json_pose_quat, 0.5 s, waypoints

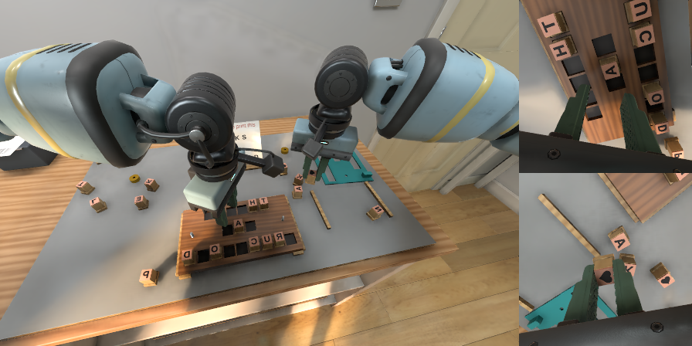R 513 -120 908, 0 0 -100, 28 96 0, 17. L 418 64 903, -1 0 -100, -95 33 1, 34. Base. Head 0 47. Camera 220 0 1223, 68 0 -73, 0 -100 0
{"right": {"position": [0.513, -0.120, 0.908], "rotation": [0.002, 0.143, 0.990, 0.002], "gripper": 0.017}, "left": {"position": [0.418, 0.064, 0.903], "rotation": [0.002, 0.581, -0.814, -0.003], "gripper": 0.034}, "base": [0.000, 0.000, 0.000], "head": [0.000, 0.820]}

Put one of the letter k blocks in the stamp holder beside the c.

{"right": {"position": [0.444, -0.024, 0.909], "rotation": [-0.002, 0.499, 0.867, 0.000], "gripper": 0.000}, "left": {"position": [0.480, 0.181, 0.903], "rotation": [0.002, 0.214, -0.977, -0.002]}, "head": [-0.002, 0.820]}
